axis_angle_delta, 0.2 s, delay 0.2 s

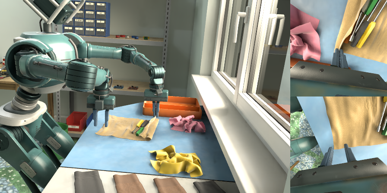R 296 -116 787, 1 1 -100, 100 0 1, 35. L 523 71 781, 5 0 -100, -100 5 -5, 2. Base. Camera 541 -1229 1242, -6 96 -28, 100 7 6

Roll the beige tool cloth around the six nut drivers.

right position: 0.0 0.0 0.0
left position: -0.8 0.0 2.0; rotation: 0.00 -1.00 0.00 6.2; gripper: 0.0
base: 0.0 0.0 0.0
